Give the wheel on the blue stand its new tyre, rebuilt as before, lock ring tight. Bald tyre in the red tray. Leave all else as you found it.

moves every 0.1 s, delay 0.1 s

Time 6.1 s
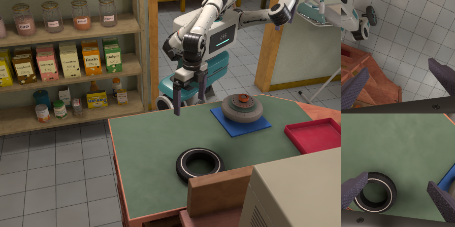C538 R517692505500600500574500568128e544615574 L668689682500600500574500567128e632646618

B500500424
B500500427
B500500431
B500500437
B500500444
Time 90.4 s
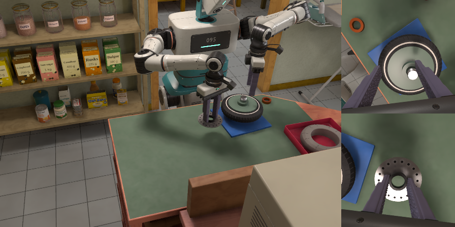C538 R551711516500600500418500443037e485660545 L600705556500600500491500400066e655638612

R535482528e526479505 L536509533
R538490530e529488504 L536511533501502500500
R539498532e530493504 L534517531
R539501532 L531524527500502499500
R539502531 L524533522500502499500
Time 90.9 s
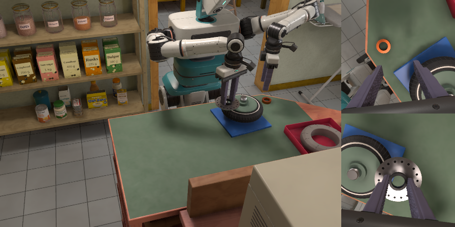C538 R572704532500600500418500443037e502653548 L620713574499600500488500401066e672645631

R538502530 L518539516501502499500
R530502524 L510535509501502500500
R521501517 L503526504
R511500509 L500514501
hold
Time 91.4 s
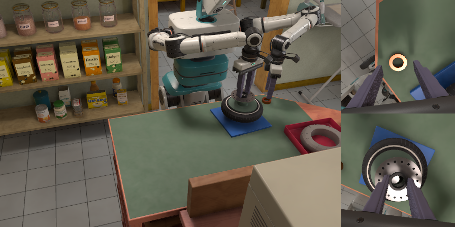C538 R588705545500600500418500443037e515652551 L627730580500600500485500401066e677653635

hold
hold
R500504500 L500509499
R500508500 L500519500
R500510500 L500522501
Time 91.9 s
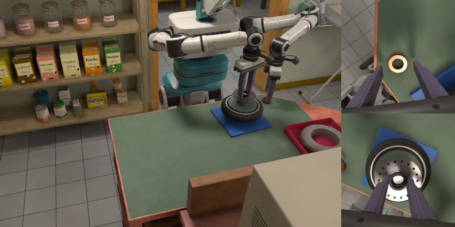C538 R588706546500600500418500443037e514652551 L627731580500600500485500401066e677654635

R500510500 L500519501e500503497
R500509500 L500512500
R500510500
R500509500 L500500500
R500508500
